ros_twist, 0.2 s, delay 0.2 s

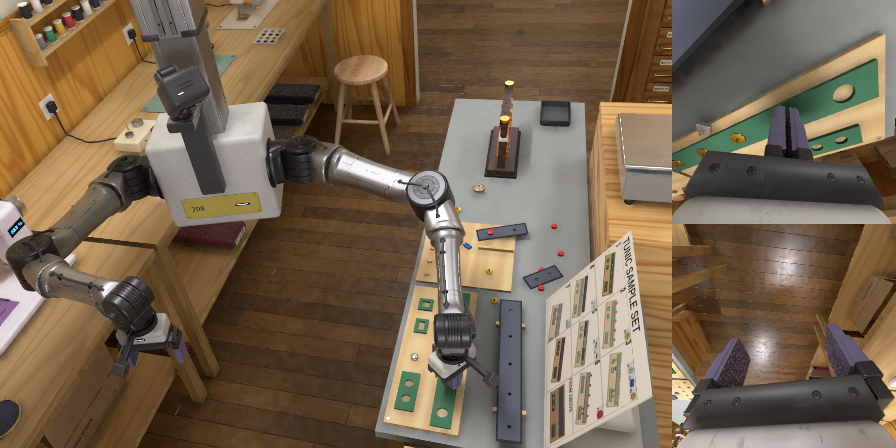R 576 -71 237, 0 0 -100, 0 -100 0, 94. L 563 547 42, 0 0 -100, 56 -83 0, 3. Base. Camera 1348 426 1243, -74 -8 -66, 1 99 -12

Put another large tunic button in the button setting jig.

right_twist: {linear: {x: 0.000, y: 0.000, z: 0.000}, angular: {x: 0.00, y: 0.00, z: 0.00}}
right_gripper: {position: 0.094}
left_twist: {linear: {x: 0.000, y: 0.000, z: -0.027}, angular: {x: 0.00, y: 0.00, z: 0.00}}
left_gripper: {position: 0.000}
cmd_vel: {linear: {x: 0.000, y: 0.000}, angular: {z: 0.00}}
